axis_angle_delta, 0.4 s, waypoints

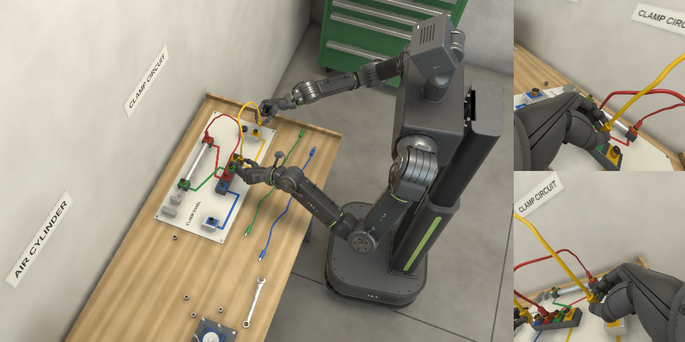R 568 -51 116, 35 85 -41, 93 -38 1, 8, tips 12 28 104, 19 49 106, 6 48 105, -9 36 47, -18 35 43. L 594 129 116, 57 -72 -40, -78 -62 0, 8, tips 12 -28 104, 21 -49 105, 6 -49 105, -8 -36 47, -18 -35 43. Base. Camera 332 1037 1600, 12 -51 -85, -98 -21 -1

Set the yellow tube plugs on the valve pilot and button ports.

right position: 1.5 -0.8 -1.5; rotation: 0.86 -0.32 -0.39 10.3; gripper: 0.0; thumb: 0.1 1.7 -0.7; index: -0.2 -0.9 -0.3; middle: -0.1 -0.8 -0.4; ring: 0.0 0.0 0.0; little: 0.0 0.0 0.0
left position: 3.2 -4.5 -1.5; rotation: -0.72 -0.56 0.41 10.5; gripper: 0.0; thumb: 0.3 -1.7 -0.6; index: -0.2 0.8 -0.3; middle: 0.0 0.8 -0.3; ring: 0.0 0.0 0.0; little: 0.0 0.0 0.0
